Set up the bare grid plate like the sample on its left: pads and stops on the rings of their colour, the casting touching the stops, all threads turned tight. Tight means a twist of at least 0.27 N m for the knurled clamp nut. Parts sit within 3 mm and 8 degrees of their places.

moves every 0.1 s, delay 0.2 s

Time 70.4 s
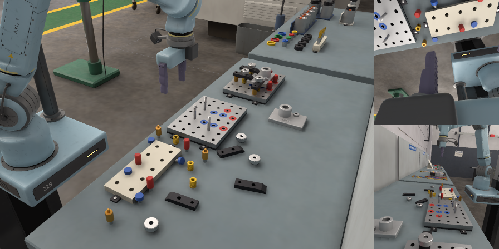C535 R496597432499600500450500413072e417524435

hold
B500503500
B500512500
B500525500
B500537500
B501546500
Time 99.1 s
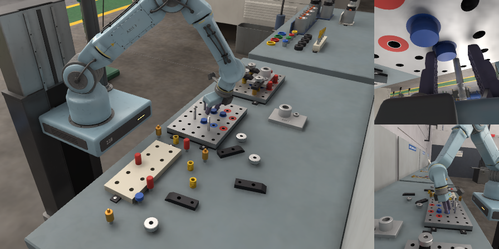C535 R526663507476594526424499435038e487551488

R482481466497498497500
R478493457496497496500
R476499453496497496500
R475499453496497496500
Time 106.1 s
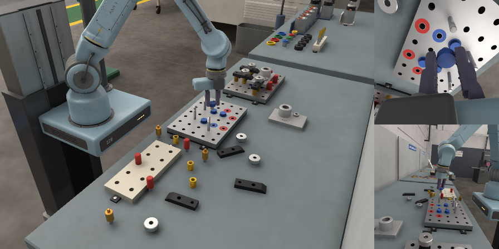C535 R524642479503599487402500479022e468535503

R500527499500500500500
R500516500
R500507500
hold
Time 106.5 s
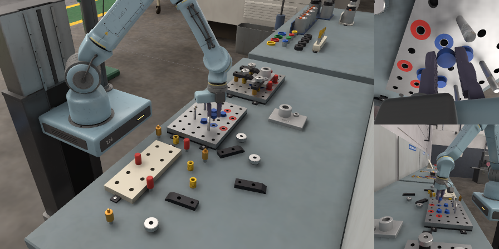C535 R526656482503599487402500481022e477542505

hold
hold
R500501499
R501503498499500501500
R501505498
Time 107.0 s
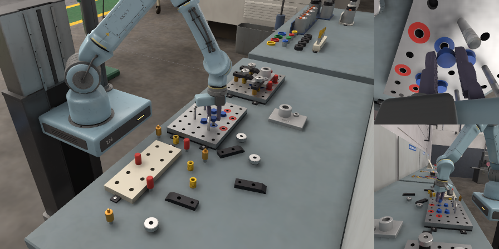C535 R526659482502599486402500481022e478543505

R500506500
R500507500
R500507500
R500508500
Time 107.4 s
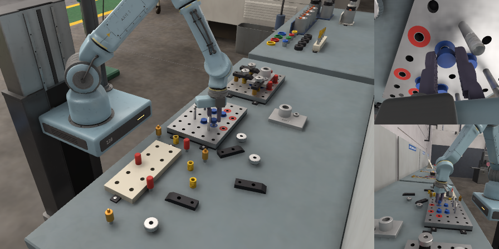C535 R526661481502599486402499481022e480545505

R500508500
hold
hold
R500501500500500500511
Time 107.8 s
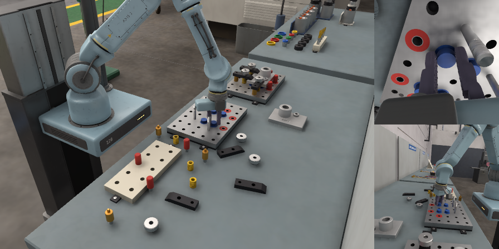C535 R526665481502599486402499481022e482547505

hold
hold
hold
R499498499
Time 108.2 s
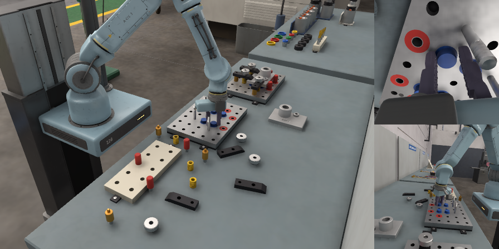C535 R526665481502599486402499481032e482547505

R500489500
R501476500
R501462500
R500455498500499500500
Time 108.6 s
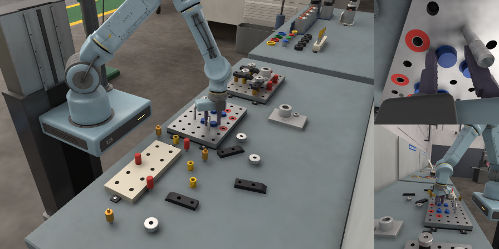C535 R526663481501599486402499481033e481546505

R496460488501493500500
R493472475502487501500
R490491463503480502500
R488508456504475503500
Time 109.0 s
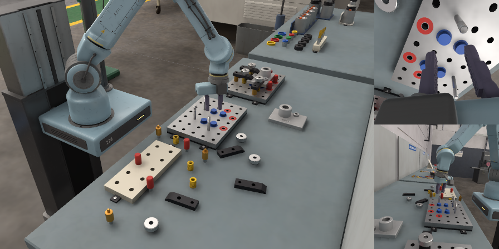C535 R526646479502599486403499477033e470537503

R488515452504474503500
R488515453504474502500
R487514454504473502500
R488515456504475502500
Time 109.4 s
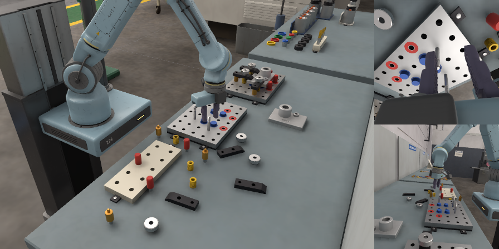C535 R521647461502600493416498445033e469535485

R491518469503483502500
R495518484501490501500
R498512494
hold
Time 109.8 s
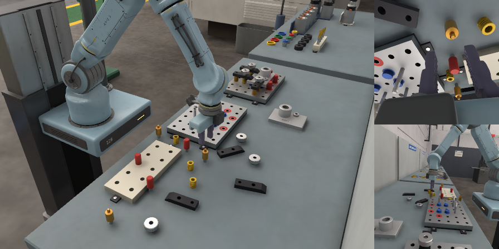C535 R517654443500600500440500420033e470539466

hold
R500500500
R500501500
R500505500
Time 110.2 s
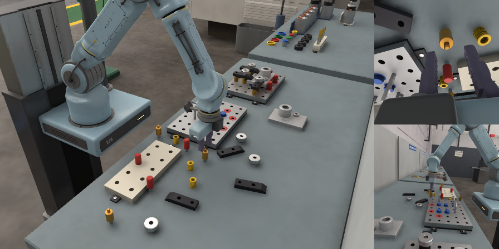C535 R516657442500600500443500418033e471541464

R501509499
R501512499
R500513500
R499513500
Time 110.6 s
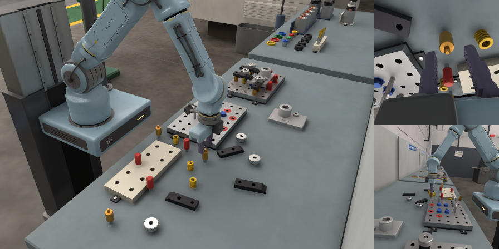C535 R516659441500600500443500418033e473542464

R499513499
R499510498
R500507499
R500503499
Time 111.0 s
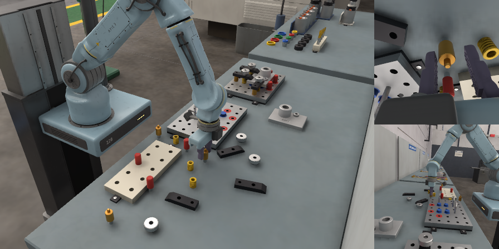C535 R516665441500600500443500418033e476545462

hold
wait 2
R500500501500500500467
hold
hold
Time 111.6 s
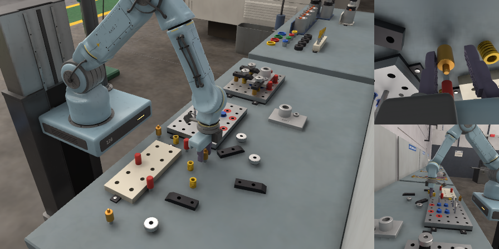C535 R516666441500600500443500418033e476546461

hold
hold
hold
R500492501500498500500
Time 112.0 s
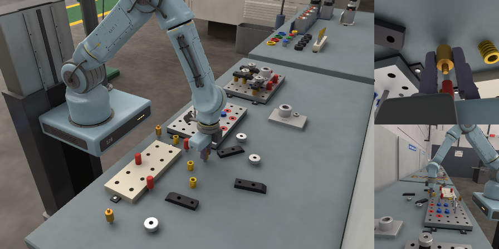C535 R516666441500600500443500418019e476546461

R499477503500497500500
R498472515500487500500
R496479534500471500500
R496487547500461500500
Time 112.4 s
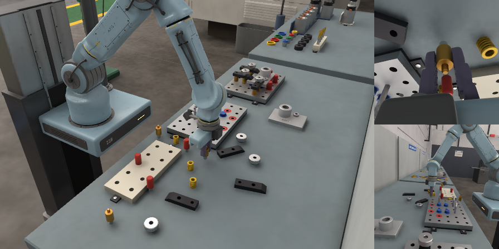C535 R516664441500600500445500417019e474543462

R494490550500458500500
R495496542500464500500
R497506528500476500500
R499511514500487500500
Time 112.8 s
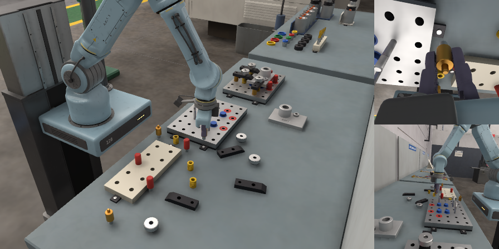C535 R514655459500600500495500400019e467536469

R500507505
R499503501
hold
hold
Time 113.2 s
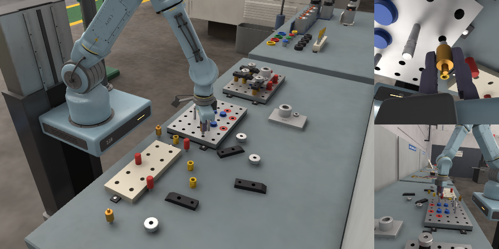C535 R513657467500600500519500402019e469537471

hold
R501501500500500501500
R502504500
R501506500
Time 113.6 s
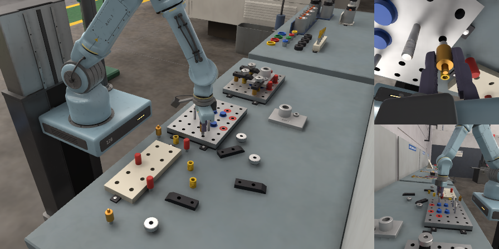C535 R512658467500600500519500402019e469537471

R500505500
R500506500
R500508500
R500508500
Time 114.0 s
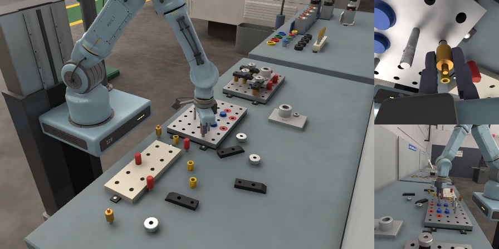C535 R513660467499600500519500402019e471538471

R500507500
hold
R500502500
hold
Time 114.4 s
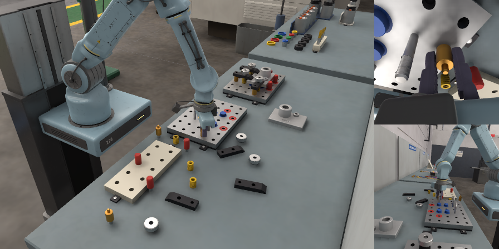C535 R513663467499600500519500402019e473540470

hold
R500501500500500500514
hold
hold
hold
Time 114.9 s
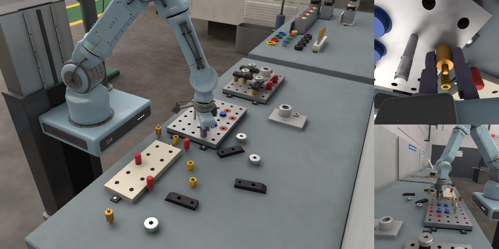C535 R513664467500600500519500402021e473541470

hold
hold
R500495500
R500486501
R499476501
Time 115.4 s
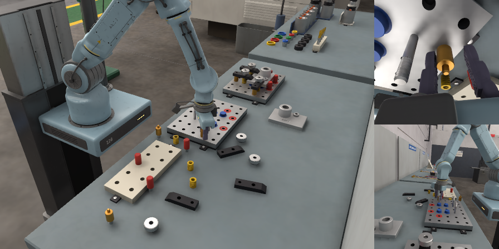C535 R513664467500600500519500402033e474541470

R499469500
R493472493500505500500
R481483482500512500500
R472496474500516500500
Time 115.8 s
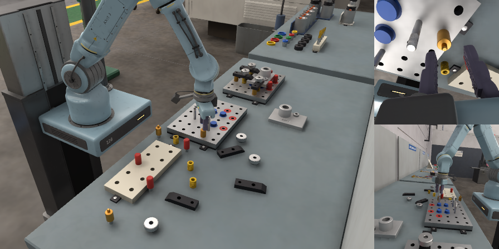C535 R512653467500600500518500402033e467535472

R470506473500516500500
R478514479501513500500
R489519490
R497516497500502501500
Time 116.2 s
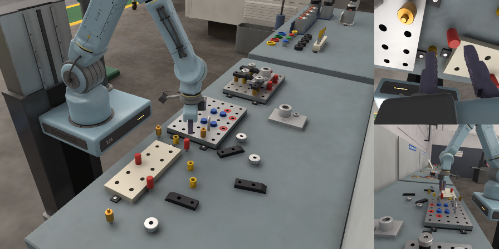C535 R501652457500600500496500400033e459531469

R500507500
hold
hold
R501505500499499499500
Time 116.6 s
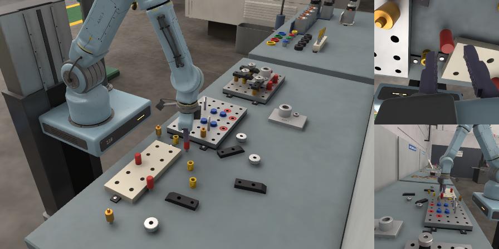C535 R500657455499600501492501400033e462534466

R500510499
R500516499
R500518498
R500515498
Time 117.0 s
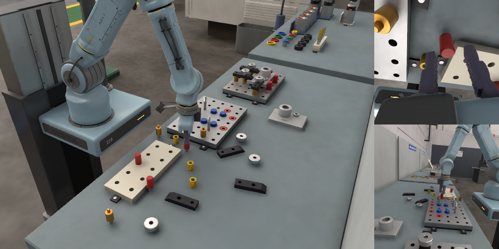C535 R500660455500600500493500400033e464535466

R500508498
R499503499
R500501500
hold
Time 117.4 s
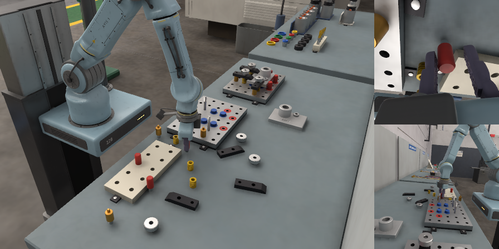C535 R500665454500600500493500400033e469539464

hold
R500500500500500500467
hold
hold
hold
